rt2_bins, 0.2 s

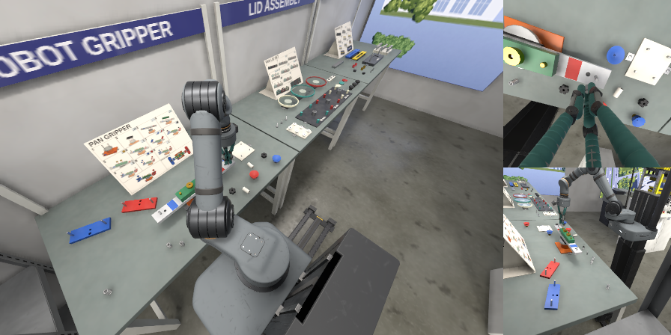R 485 -237 134, 0 0 -100, 89 -46 0, 8. Base. Camera -7 113 792, 44 -47 -77, -73 -69 0

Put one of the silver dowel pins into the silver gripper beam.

0 139 131 124 128 128 128 254 128 128 128
